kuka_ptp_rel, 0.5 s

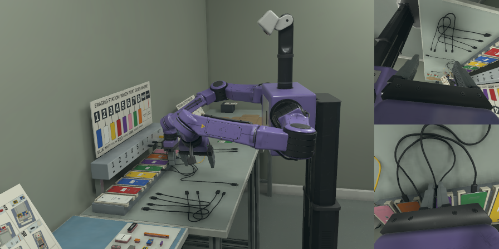R joints 96 35 64 81 -58 -82 79, 569 -199 52, -1 -1 -100, 21 98 -1, 11. L joints 153 89 34 110 -17 -110 -44, 397 330 241, -12 -56 -82, 98 -21 0, 84. Torso joints 830. Base. Camera 316 1574 691, 9 -97 -24, -100 -8 -5

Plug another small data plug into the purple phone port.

R: PTP_REL {A1 -0.72, A2 -1.19, A3 0.31, A4 -3.06, A5 1.02, A6 -0.04, A7 -2.01}
R: GRIP(0.0)
L: PTP_REL {A1 -0.32, A2 -0.83, A3 -0.26, A4 -0.48, A5 0.12, A6 0.72, A7 -0.77}
SET_base({forward -0.3, left 0.0, turn_left -0.03})
